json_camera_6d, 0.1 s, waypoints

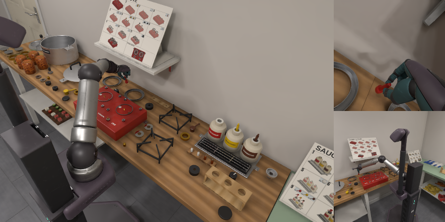R -285 -231 1573, 12 60 79, 63 -66 40, 0, tips 15 36 124, 16 57 125, 7 45 63, -10 42 57, -22 41 51. Base. Camera 942, 5 -76 -65
{"arm": {"position": [-0.285, -0.231, 1.573], "rotation": [-0.766, -0.449, 0.461, 0.631, -0.662, 0.403], "gripper": 0.000, "thumb": [0.015, 0.036, 0.124], "index": [0.016, 0.057, 0.125], "middle": [0.007, 0.045, 0.063], "ring": [-0.010, 0.042, 0.057], "little": [-0.022, 0.041, 0.051]}, "base": [0.000, 0.000, 0.000]}

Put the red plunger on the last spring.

{"arm": {"position": [-0.288, -0.234, 1.563], "rotation": [-0.765, -0.447, 0.463, 0.621, -0.702, 0.348], "gripper": 0.000, "thumb": [0.017, 0.047, 0.121], "index": [0.018, 0.047, 0.122], "middle": [0.007, 0.045, 0.062], "ring": [-0.010, 0.041, 0.057], "little": [-0.021, 0.041, 0.051]}, "base": [0.000, 0.000, 0.000]}
